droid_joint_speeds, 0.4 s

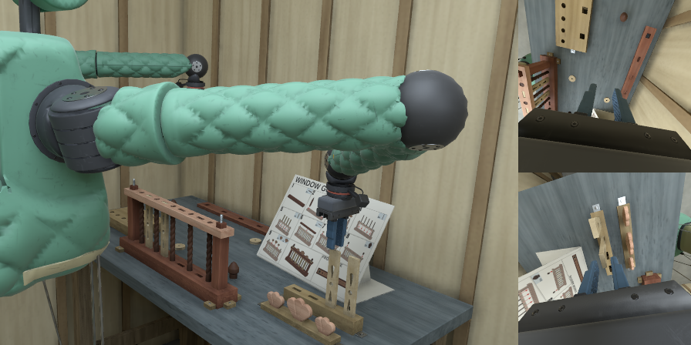R joints 108 59 -123 118 -90 69 -33, 668 -318 210, 0 1 -100, -100 0 0, 23. L joints 105 63 -102 94 97 -91 -59, 802 482 394, 0 0 -100, 100 0 0, 30. Torso joints 773. Base. Camera -320 -1099 666, 66 72 -22, 74 -67 5

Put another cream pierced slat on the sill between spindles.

[-0.02, 0.00, 0.01, 0.00, -0.01, 0.00, 0.00, 0.79, 0.00, 0.00, 0.00, 0.01, 0.00, 0.01, 0.00, 0.73, 0.005, 0.000, 0.000, 0.000]
